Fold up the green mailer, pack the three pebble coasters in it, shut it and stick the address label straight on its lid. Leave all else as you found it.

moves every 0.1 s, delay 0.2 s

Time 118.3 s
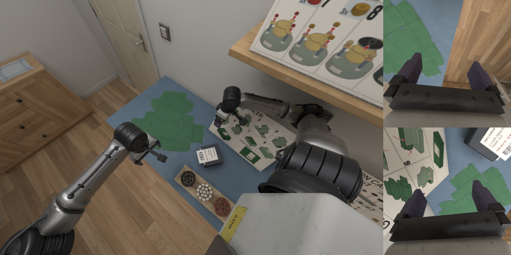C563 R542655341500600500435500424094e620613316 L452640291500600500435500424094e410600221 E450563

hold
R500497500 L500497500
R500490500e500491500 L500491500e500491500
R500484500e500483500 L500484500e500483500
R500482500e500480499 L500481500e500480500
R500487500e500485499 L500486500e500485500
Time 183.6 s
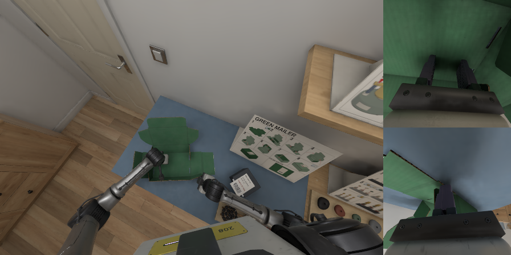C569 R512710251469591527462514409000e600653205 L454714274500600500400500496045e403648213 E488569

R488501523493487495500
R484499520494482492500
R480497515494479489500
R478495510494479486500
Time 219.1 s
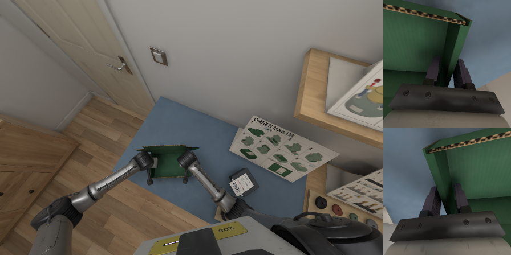C569 R494705271507600501400507496031e548660212 L436706269493600500400493496031e382632217 E488569

R500478500e500479500 L499478500e499479500
R500480500e500479500 L500480500e500480500
R500480500e500479500 L501480500e501480500
R500479500e500479500 L501479500e500479500
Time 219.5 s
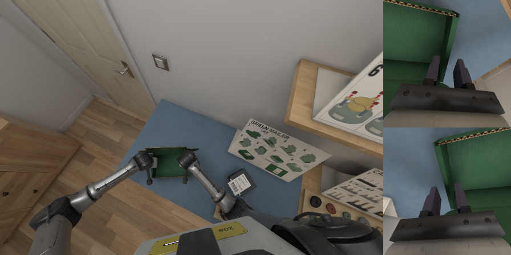C570 R497702268507600500400507497031e551657210 L438702266493600500400493496031e384630215 E488569

R500479500e500479500 L500479500e500479500
R500480500e500479500 L499480500e500479500
R500480500e500479500 L500480500e500479500
R500481500e500479500 L500481500e501480500
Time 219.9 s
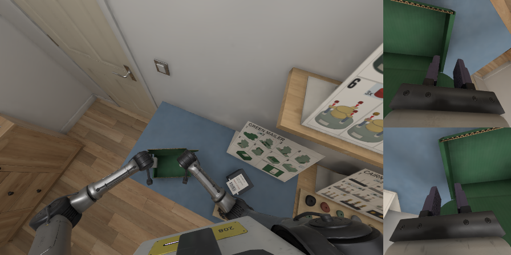C569 R498702272507600501400507496031e552657214 L439702270493600500400493496031e385630218 E488569

R500486500e500479500 L500486500e502481500
R500493500e500487500 L500493500e502489500
hold
hold
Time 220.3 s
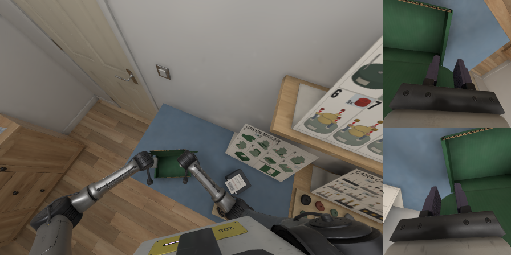C569 R501707267507600501400507495031e556661209 L443708264493600499400493494031e391634211 E488569

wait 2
L500500500
L500500499 B500501499
R500500500500499501500 L500500498500499500500 B501501496
R499500498 L499500495 B502502493
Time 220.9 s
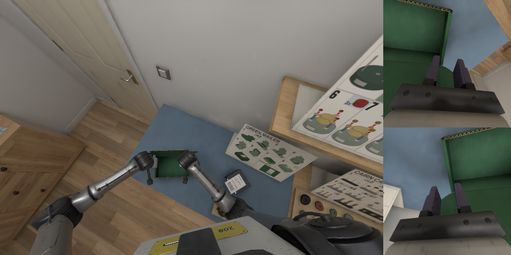C569 R501708267507600501400507495031e556662209 L443709264493600499400493494031e390635211 E488569

R500500499500498500500 L500500494500498500500 B502504490
R498500496500497500500 L498500490500497500500 B503505488
R498500496500497500500 L498500490500497500500 B504505485
R499500497500496500500 L500500490500497500500 B504506483
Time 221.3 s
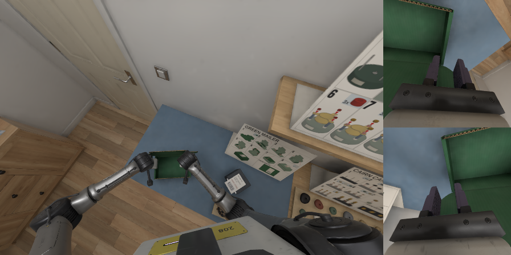C569 R501709266506600501400506493031e556662209 L443709262493600499401493493031e389635210 E488569

R498500495500496500500 L499500487500496500500 B504507481
R497500494500496500500 L498500485500495500500 B505508479
R498500495500496500500 L499499487500495500500 B506508477
R499500495500495500500 L500500485500496500500 B506509477
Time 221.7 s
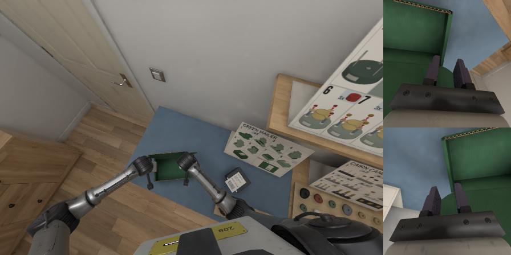C569 R495706266506600501401506490031e550660208 L436707260493600499401493490031e380632212 E488569

R499500495500495500500 L500500485500496500500 B505509477
R498500494500495500500 L500500484500495500500 B505509476
R499500496500495500500 L501500487500495500500 B504508476
R499500497500496500500 L502500487500495500500 B504508478
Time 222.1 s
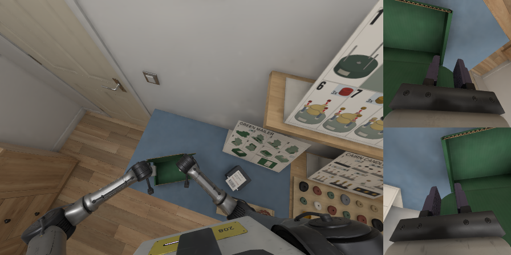C569 R498703264506600501402506484031e555657207 L440703254493600499402492484031e383629208 E488569

R499500495500496500500 L501500487500496500500 B504508479
R499500496500496500500 L500500489500496500500 B504508481
R499500497500496500500 L501500490500497500500 B503507483
R499500498500497500500 L501500491500497500500 B503506485
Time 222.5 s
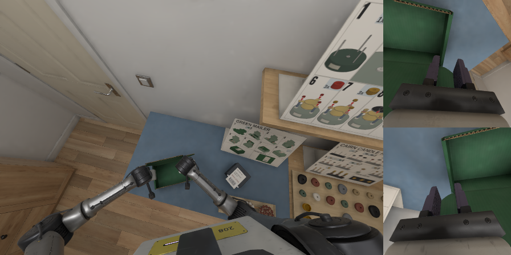C569 R494707267506600502402506479031e551661210 L436707254493600499403493479031e377633210 E488569

R500500498500498500500 L501500493500497500500 B502505487
R500500499500498500500 L501500496 B501504490
L501500496 B501503493
L501500498
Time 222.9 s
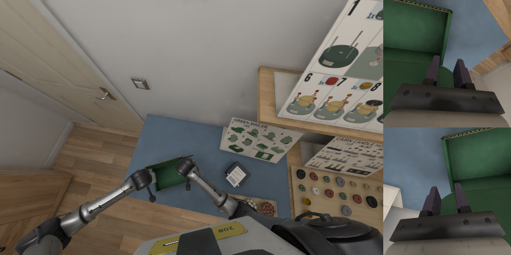C569 R493707265506600502404506474031e552661210 L436707250493600498404493474031e377633206 E488569

L500500500 B501501498
R500500499 L500500498499499500500 B501501498
R500500499500499499500 L500500498 B501502495
R499500498500498500500 L501500495500498500500 B501504491
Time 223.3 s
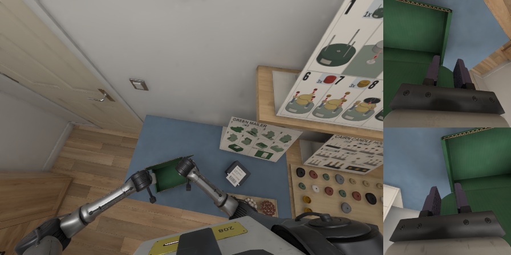C569 R492702265506600502404506471031e553656212 L436703248493600498405493471031e378628203 E488569

R499500498500497500500 L501500493500497500500 B501505488
R499500498500497500500 L501500492500497500500 B502506485
R500500498500497500500 L502500491500497500500 B503507483
R500500498500496500500 L503500490500496500500 B503508481
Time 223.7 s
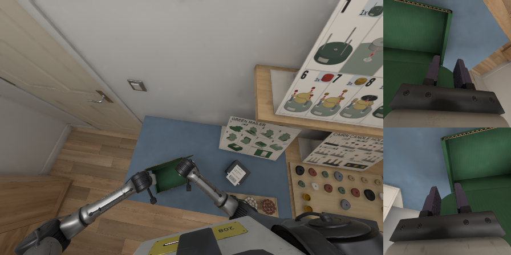C569 R496707260506600502406507467031e557660209 L441707241493600497406492467031e382632197 E488569

R500500496500496500500 L502500489500496500500 B503509480
R500500497500496500500 L503500488500496500500e499498495 B503509478
R499500497500495500500 L504500489500495500500e499499495 B503510477
R499500498500495500500 L504500489500495500500 B503510476
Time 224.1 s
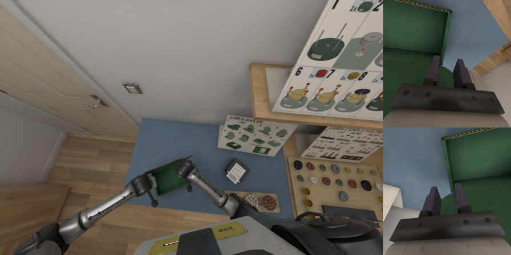C569 R496707259506600503407507463031e558660208 L442707237493600497408492463031e382632195 E488569

R500500497500495500500 L503500488500495500500 B503511476
R501499498500495500500 L504500489500495500500 B502510477
R500500498500495500500 L504500489500495500500 B502510478
R500500498500496500500 L505500490500496500500 B502509479
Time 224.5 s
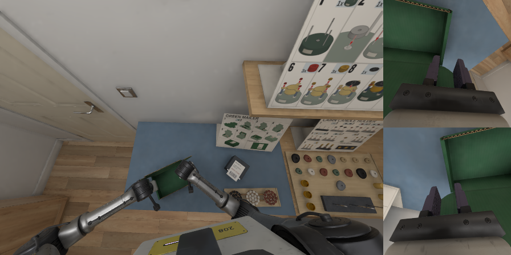C569 R496707258506600503410507456031e559661208 L443707232493600497411492456031e382633192 E488569

R500500499500497500500 L504500492500496500500 B502509480
R500500498500497500500 L504500492500497500500 B502508482
R500500499500497500500 L503500493500497500500 B501507484
R500500499500497500500 L503500495500497500500 B500506487
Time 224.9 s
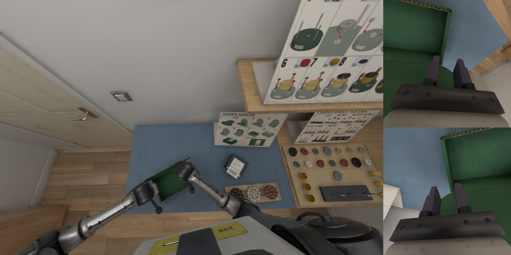C569 R492705257506600503412507452031e556659208 L441706229493600496413492452031e378632190 E488569

L503500495 B501504490
R500500500500498500500 L502500497500499500500 B501503493
B500502496
R502500499 L501500499 B500501498
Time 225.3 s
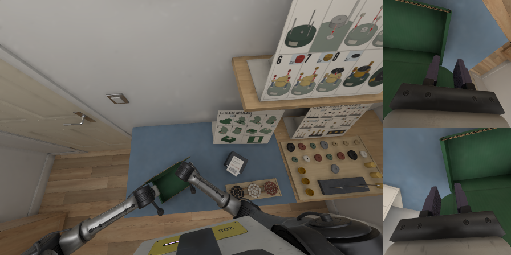C569 R492705257506600504414507449031e558659209 L443706226493600496415492448031e380632188 E488569

L502500500 B500501498
R502500501 L503500499500499499500 B500502495
R500500499500499500500 L502500496500498500500 B501504492
R500500499500498500500 L502500496500498500500 B501505489
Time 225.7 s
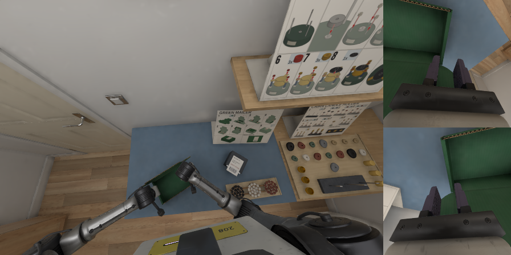C569 R493705256506600504415507447031e558660209 L443706226494600496415493447031e380632187 E488569

R500500500500497500500 L503500496500497500500 B500506486
R500501498500496500500 L504500493500497500500 B500507483
R500500499500496500500 L504500493500497500500 B501508481
R500500500500496500500 L505500493500496500500 B501509480
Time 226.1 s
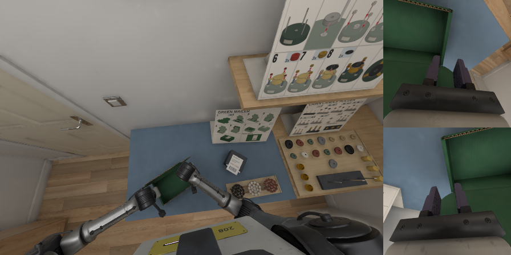C569 R493707258505600504416507446031e558662210 L444708227494600496416493446031e380635190 E488569

R500500500500496500500 L505500493500495500500 B500510479
R500500499500496500500 L506500492500495500500 B500510477
R500500500500495500500 L506500492500495500500 B501510476
R500500501500495500500 L506500493500495500500 B500511476
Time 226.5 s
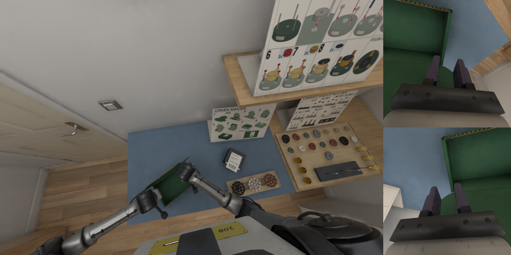C569 R493707258505600504419507441031e559662211 L446708224494600496420493441031e381636188 E488569

R500500501500495500500 L506500494500496500500 B499511477
R499500499500496500500 L506500492500496500500 B500510478
R500500502500496500500 L506500495500496500500 B500510478
R500500502500496500500 L506500496500496500500 B499509479
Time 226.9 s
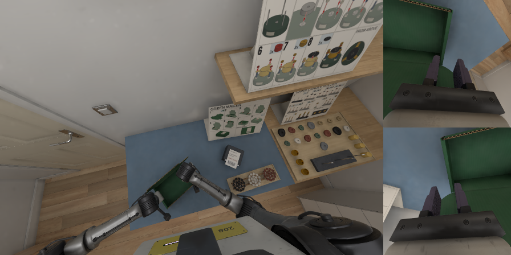C569 R493705256505600504424506435031e560660210 L448706218494600495424492435031e383635183 E488569

R500500499500496500500 L505500494500496500500e502501499 B499508481
R500500500500497500500 L505500495500496500500e501501499 B500507483
R500500502500497500500 L504500497500497500500 B500507485
L503500497500498500500 B499506488
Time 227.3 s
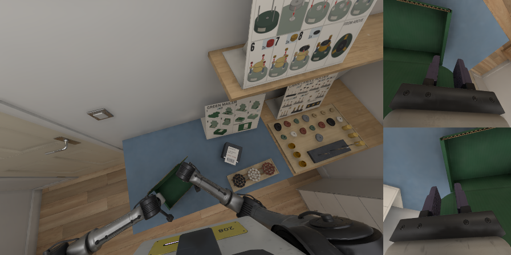C569 R496705261505600505428507431031e564659216 L454705220495600495428493431031e387635187 E488569

R500500500500498500500 L502500497 B499504491
L502500499500499500500 B500502494
L501500501
hold
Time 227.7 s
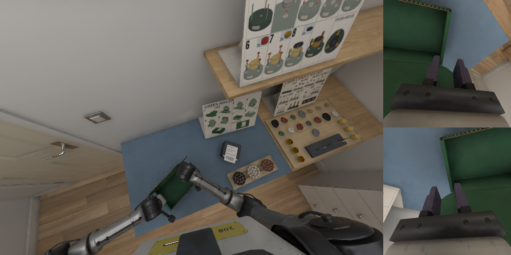C569 R496705261504600505431507428031e565659218 L455705219495600495430493429031e389636184 E488569

R500500499
hold
hold
R510501498500496500512 L498499496502505499500
R521503497499491500522 L495499492505511498500
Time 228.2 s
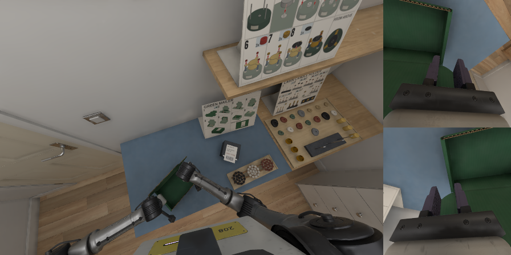C569 R496705261504600505431507428031e565659218 L456705219495600495431493428031e389636184 E488569

R536506495499486500500 L493498486507518496500
R544507494499481500531 L491497484509522495505
R552508493499478500500 L490497480511526494500
R555508493498477500525 L489496479512528494500
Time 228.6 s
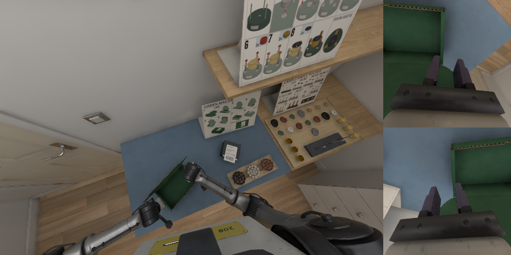C569 R507706260503600505443506418042e580658219 L453704215498600503419501442031e383630181 E488569

R556508492498477500500 L488495481513529495500
R556508492498477500517 L487494484513529496500
R556508492499477500500 L486493487514528497500
R556508492499477500510 L484492491515528498500e482471499
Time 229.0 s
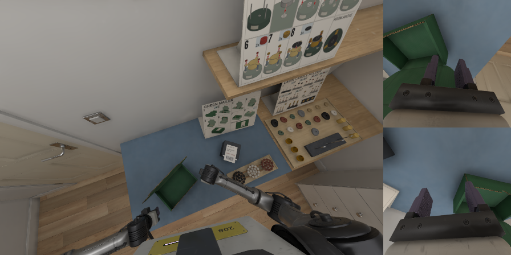C569 R529710257502600504473504404076e605650221 L448703207511598519403515481036e374617177 E488569

R556508492498477500500 L483491496516527500500e484472501
R556508493498477500505 L481489503518526502500
R556509493498477500500 L480487508519525504500
R555511492498479500500 L479487511519524505500
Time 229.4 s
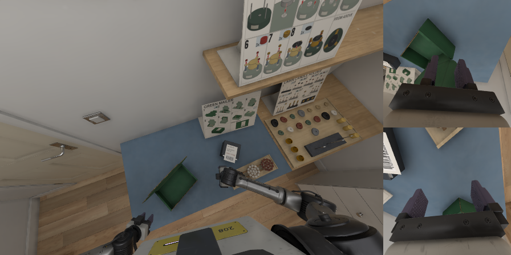C569 R553713253501600502507502400094e626635225 L442699204523591534404515524036e367605176 E488569

R550516494499483500500 L481488515519522505500
R544521497499488500500 L484492518517519505500
R532522499499493500500 L492499518512513503500
R522518502 L498505518506507501500
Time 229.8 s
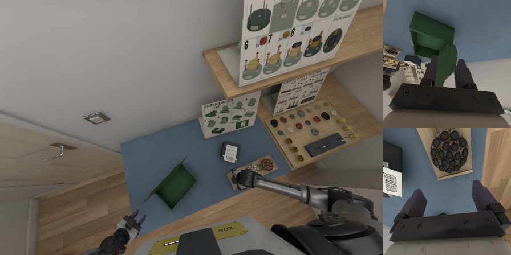C569 R575719250500600500534500406094e637624228 L434694209531582548418498557036e363597176 E488569

R510510501 L502505511
L501502504501500500500
L500500500
R500500500
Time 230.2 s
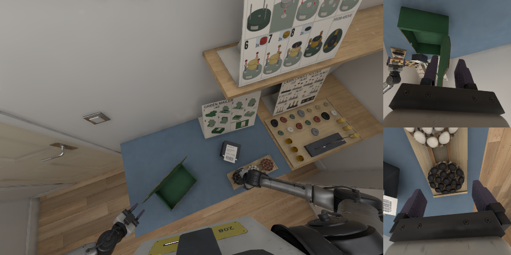C569 R583725251500600500538500408094e638623228 L433695215535578552424491564036e364598177 E488569

hold
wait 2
L500499500
hold
hold
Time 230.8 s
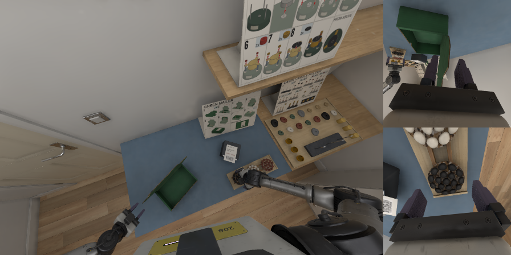C569 R583725250500600500538499408094e638623228 L433695215534578552423491564036e364598177 E488569

hold
R499508501
R499516501
R499519501
R500518501
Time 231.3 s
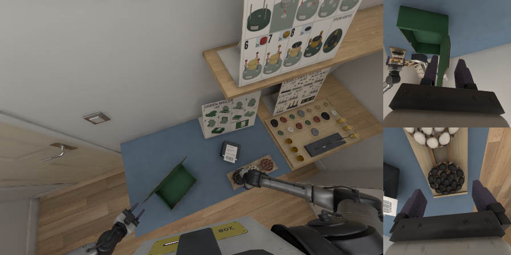C569 R583727251500600500538500407094e636625228 L433695215534578552423491564036e364598177 E488569

R500515501
R500512501
R500510500
R500509500
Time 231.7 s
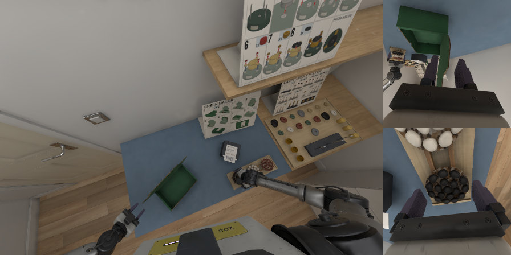C569 R583735251500600500538499407094e633629228 L432695215534578552423491564036e364598177 E488569

R500505500
hold
R500500500
R500500500500500500482
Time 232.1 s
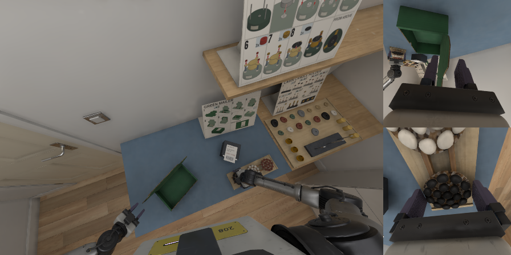C569 R583737251500600500538499407094e632630228 L433695215534578552423491564036e364598177 E488569

hold
hold
hold
hold
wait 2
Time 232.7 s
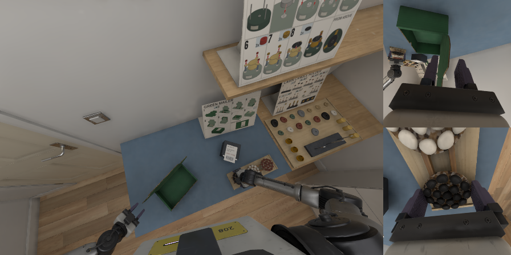C569 R583738251500600500538499407089e632630228 L433695215534578552423491564036e364598177 E488569

hold
R500492500
R500482500
R500470500
R497462500
R484461498
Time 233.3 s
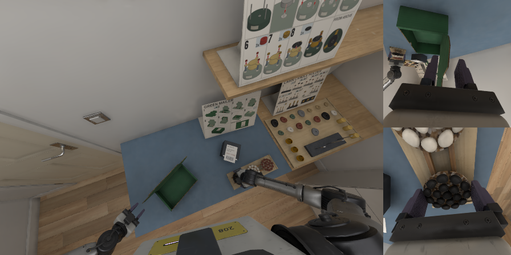C569 R583733251501600500538499408089e635626228 L433695215534578552423491564036e364598177 E488569

R468466495500501501500
R453480493
R446492493500501500500
R442499493500502500500
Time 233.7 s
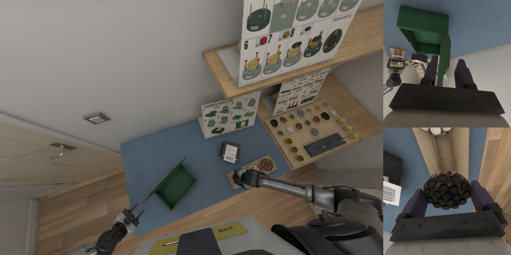C569 R574717250500600500537500407089e636626228 L433695215534578552423491564036e364598177 E488569

R442500493500502500500
R444500493500502500500
R444500493
R443500493500502500500
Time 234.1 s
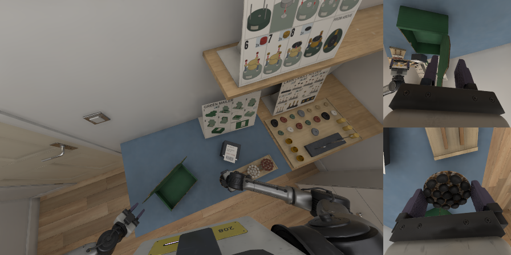C569 R550717247500600500535500406089e620640226 L433695215534578552423491564036e364598177 E488569

R443500493
R443500492500502500500
R444500493
R444500492500501500500
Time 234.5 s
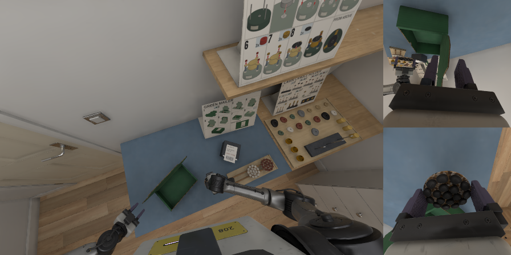C569 R526717244500600500533500406089e600652224 L433695215534578552423491564036e364598177 E488569

R444500493500502500500
R444500493
R444499493500501501500
R447500493500501501500
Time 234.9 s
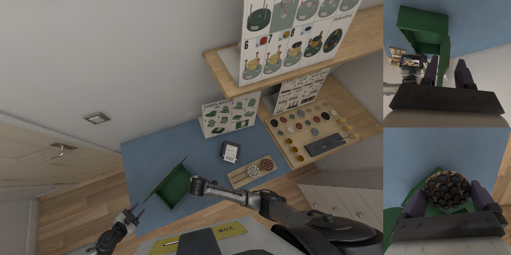C569 R503717241501600500530499405089e578658223 L433695215534578552423491564036e364598177 E488569

R452502494500502500500
R466508496
R481512499
R494509500
